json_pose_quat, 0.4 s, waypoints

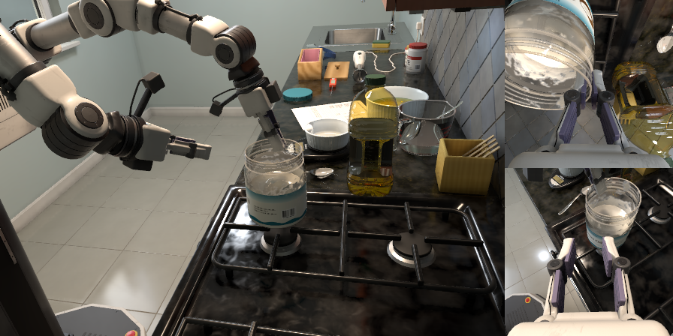R 674 -94 264, 44 75 -50, 86 -50 0, 34. L 795 64 200, 34 0 -94, 0 100 0, 5. Camera 945 -688 567, -24 84 -48, 97 22 -9
{"right": {"position": [0.674, -0.094, 0.264], "rotation": [0.248, -0.752, -0.431, -0.431], "gripper": 0.034}, "left": {"position": [0.795, 0.064, 0.200], "rotation": [0.175, 0.002, 0.985, 0.001], "gripper": 0.005}}

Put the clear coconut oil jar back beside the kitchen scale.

{"right": {"position": [0.673, -0.094, 0.264], "rotation": [0.248, -0.753, -0.432, -0.431]}, "left": {"position": [0.759, 0.207, 0.217], "rotation": [0.175, 0.001, 0.985, -0.004], "gripper": 0.000}}
